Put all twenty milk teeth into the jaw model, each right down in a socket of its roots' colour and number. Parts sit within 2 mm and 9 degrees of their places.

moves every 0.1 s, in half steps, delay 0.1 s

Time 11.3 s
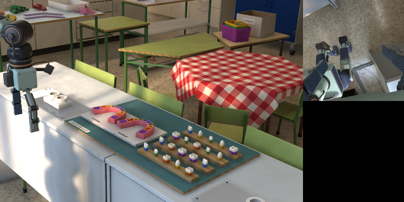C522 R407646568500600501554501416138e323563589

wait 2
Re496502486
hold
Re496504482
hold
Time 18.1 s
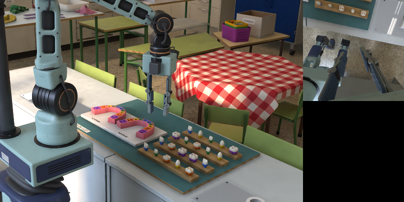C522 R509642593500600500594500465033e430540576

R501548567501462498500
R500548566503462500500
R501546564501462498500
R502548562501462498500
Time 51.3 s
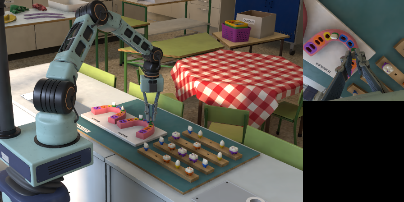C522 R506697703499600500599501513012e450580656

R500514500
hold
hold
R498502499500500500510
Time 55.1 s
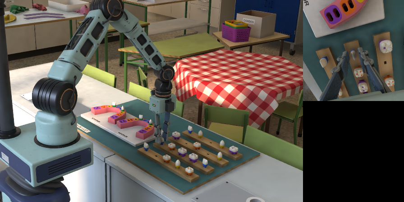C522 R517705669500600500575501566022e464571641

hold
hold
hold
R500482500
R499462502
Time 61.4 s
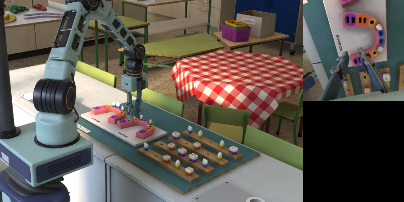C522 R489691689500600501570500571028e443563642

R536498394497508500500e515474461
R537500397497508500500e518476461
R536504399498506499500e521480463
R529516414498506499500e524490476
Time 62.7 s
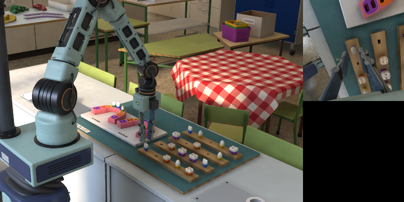C522 R501697654500600500576500565028e454557630

R500534500
R500524500
R500514500
R500508500500500500480
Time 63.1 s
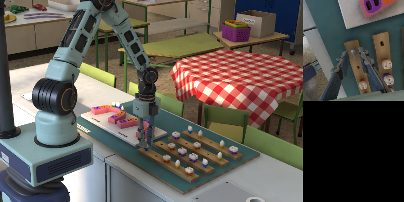C522 R501703655500600500576500565028e457561633

R500504500
R500504500
hold
hold
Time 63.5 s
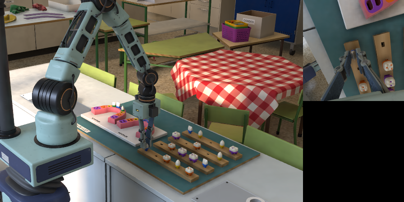C522 R501705655499600500576500565014e458561634

hold
hold
R500486500500500500504
R500468500
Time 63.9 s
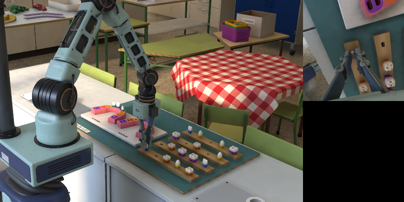C522 R501705655499600500576501565013e458561634

R499440504
R495420516500502500500
R488422539498504499500
R479438562498506499500
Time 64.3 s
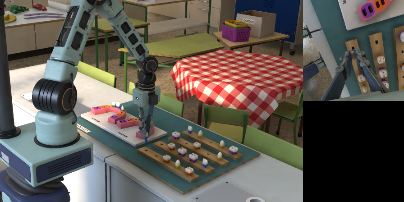C522 R500691657500600500576500565013e452555628

R474466586500506500500
R471488596500506500500e475520542
R468500600500506500500e478528548
R467502598502506501500e482528547
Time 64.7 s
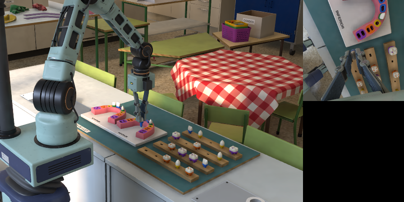C522 R495684673500600499579500562013e444556632

R467502598502506501500
R468502600503506500500
R467502598503506500500
R468500597503506500500
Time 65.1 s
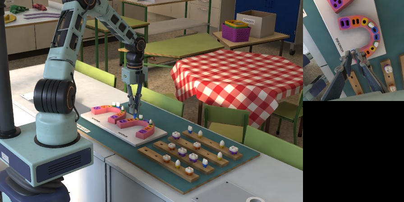C522 R487684697500600499582500557013e441563642

R468500600500506500500
R468502600500506500500
R467502598503506500500e484552546
R468500597503506500500
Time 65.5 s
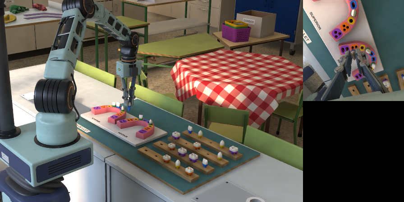C522 R481684716500600498584501554013e438573653

R468500597503506500500
R471504594503506500500
R474504579503504500500
R479506562502504501500
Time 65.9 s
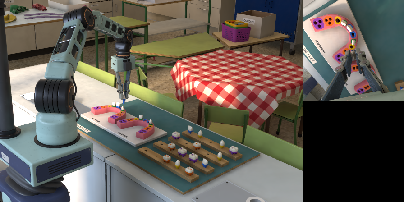C522 R473685738500600499587500550013e437586662

R488510541
R494512524
hold
hold
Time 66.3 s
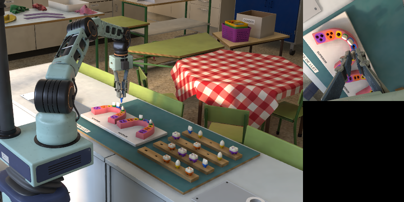C522 R471687746500600499587501548013e439597667

hold
R500512500
R501526498
R501534498
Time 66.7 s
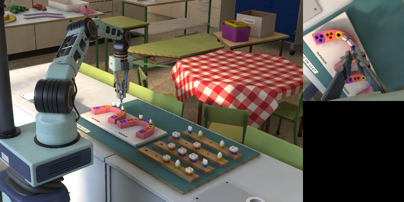C522 R471687746500600500587500548013e439597667

R501534498
R500530500
R502526501
R500524500
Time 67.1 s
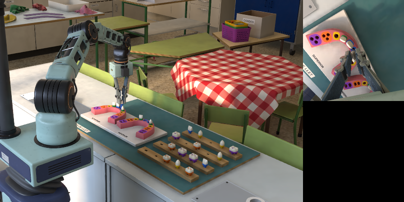C522 R471695746500600500587501548013e439600668

R500522500
R500516500
R500512500
hold
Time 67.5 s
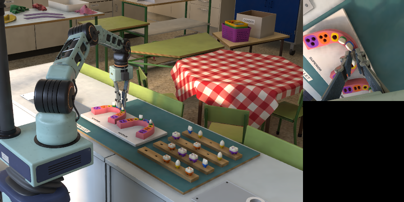C522 R471700746500600500587500548013e439602669

hold
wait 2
R500502500500498500510
hold
hold
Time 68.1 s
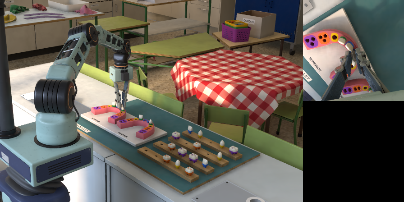C522 R471700746500600500587500549016e439603669

hold
hold
hold
R500484500
R504470498500500500505
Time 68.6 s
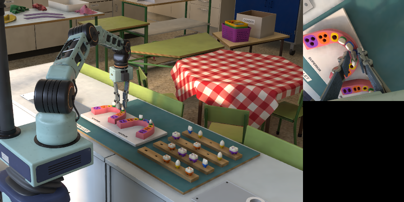C522 R471700746500600500587501549023e439603669

R524458486e501472488
R549458470500498500500e511462483
R570472456500496500500
R583490448500494500500
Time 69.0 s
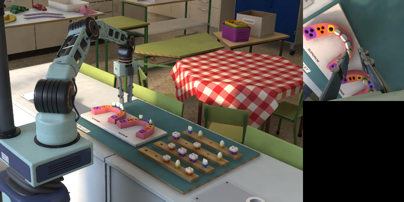C522 R478691742500600500587500550028e440597667

R588500445498494499500
R587498443498494499500
R586500445500492500500
R588500445500492500500
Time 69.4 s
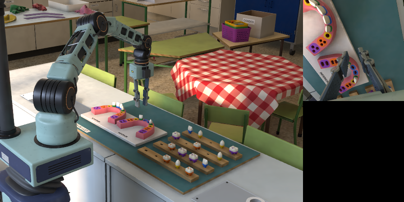C522 R497691729500600500584500554028e449591662

R589500445500494500500e543496483
R586500445500494500500e541500483
R587500443498494499500
R588500442498494499500
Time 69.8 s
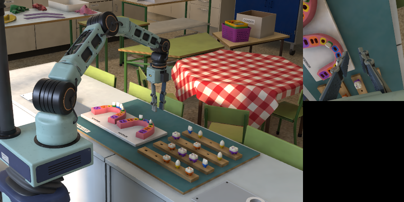C522 R514691719500600500581500558028e459589658

R589500445500494500500
R587500446500492500500
R584504447500492500500
R580506448500494500500
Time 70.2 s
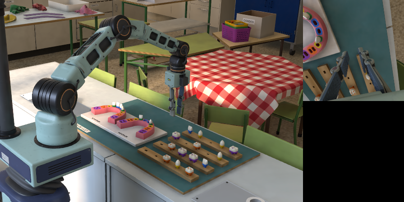C522 R533691706500600500578500562028e471591653

R566518457500496500500
R548530471
R525530484
R509522495
